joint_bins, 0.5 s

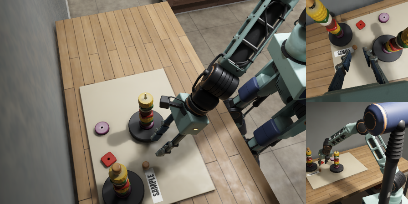R joints -27 35 8 97 -39 25 55, 600 304 132, 49 8 -87, 17 -98 1, 42. Torso joints 393. Base. Camera 660 650 844, -6 -57 -82, -99 11 0

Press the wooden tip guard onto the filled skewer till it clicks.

120 156 119 106 124 121 135 78 128 128 128 128
